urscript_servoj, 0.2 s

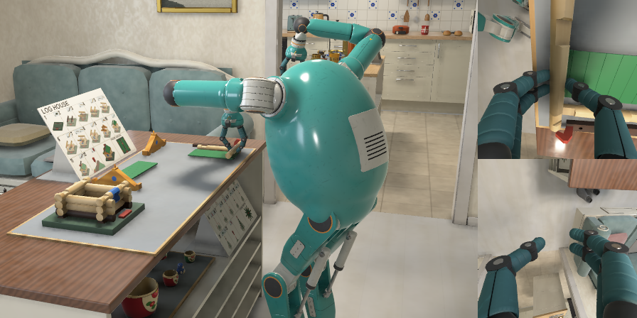R joints 69 113 -26 122 104 -90 8, 402 -394 286, 28 -11 -95, 83 52 19, 34, tips 0 -26 145, 12 25 147, -12 25 147. L joints 101 35 -79 104 -92 82 117, 397 -17 51, -6 -3 -100, 89 44 -7, 18, tips 0 18 145, 12 -17 147, -12 -17 147. Torso joints 434. Base. Camera -1025 1526 669, 64 -71 -30, -74 -67 -1
servoj([1.2086, 1.9680, -0.4618, 2.1357, 1.8227, -1.5634, 0.1480]) # right
rq_move(187) # right
set_thumb([0.000, -0.026, 0.145]) # right
set_index([0.012, 0.025, 0.147]) # right
set_middle([-0.012, 0.025, 0.147]) # right
servoj([1.7584, 0.6154, -1.3722, 1.8206, -1.5986, 1.4392, 2.0336]) # left
rq_move(219) # left
set_thumb([0.000, 0.018, 0.145]) # left
set_index([0.012, -0.017, 0.147]) # left
set_middle([-0.012, -0.017, 0.147]) # left
set_torso([0.434])
set_base([0.000, 0.000, 0.0000])

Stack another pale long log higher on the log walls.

rq_move(186) # right
set_thumb([0.000, -0.026, 0.146]) # right
servoj([1.7561, 0.6890, -1.3533, 1.8029, -1.5701, 1.4533, 1.9431]) # left
rq_move(249) # left
set_thumb([0.000, 0.007, 0.141]) # left
set_index([0.012, -0.008, 0.143]) # left
set_middle([-0.012, -0.009, 0.144]) # left
set_base([0.000, 0.000, -0.0001])
